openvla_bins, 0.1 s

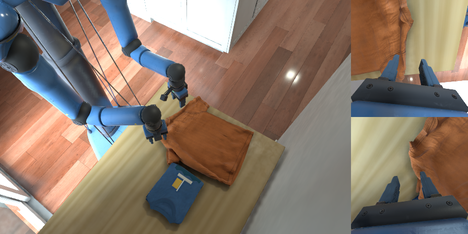R -80 97 1138, 5 47 88, 96 -28 9, 51. L 15 -80 1225, 6 46 89, -59 -70 40, 50. Base. Camera 1135, -5 -46 -89

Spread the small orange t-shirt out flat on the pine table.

130 130 133 128 127 126 130 128 131 133 128 127 128 135 128 128 128
